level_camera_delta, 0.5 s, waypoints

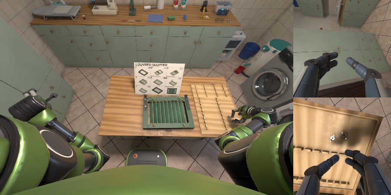R 679 838 292, 0 100 -1, 25 -1 -97, 13, tips 0 -16 145, 12 15 147, -12 14 146. L -583 508 303, -71 26 66, 16 96 -21, 20, tips 0 19 146, 12 -18 147, -12 -18 147. Base. Camera 931, 0 87 49, 100 0 0

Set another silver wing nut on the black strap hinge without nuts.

R535532491500526498501t500500500i500500500m500501501 L500500500500500500499t500500500i500500500m500500500 B500500500
